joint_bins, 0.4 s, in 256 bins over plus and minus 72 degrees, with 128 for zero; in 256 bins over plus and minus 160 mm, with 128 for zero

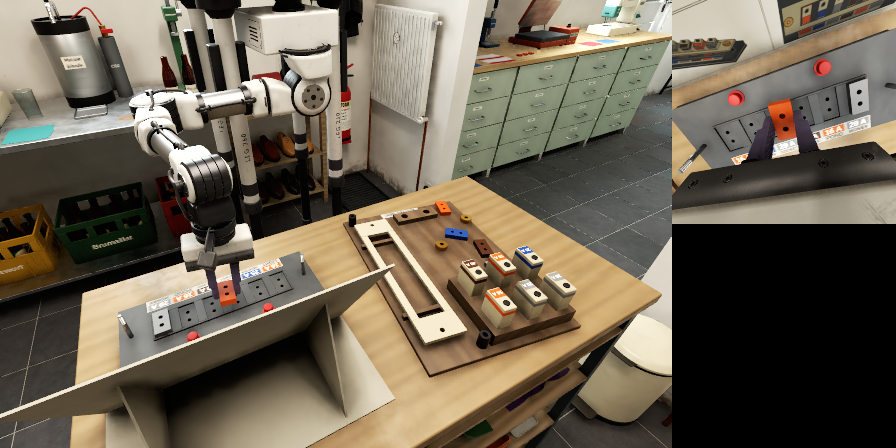R joints 98 90 -88 106 86 -90 17, 591 -361 89, 4 -7 -100, -16 -99 6, 27. Torso joints 681. Base. Camera 1094 -418 579, -69 41 -60, 51 86 -1

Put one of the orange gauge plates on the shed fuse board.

132 127 125 114 126 133 101 0 128 128 128 128
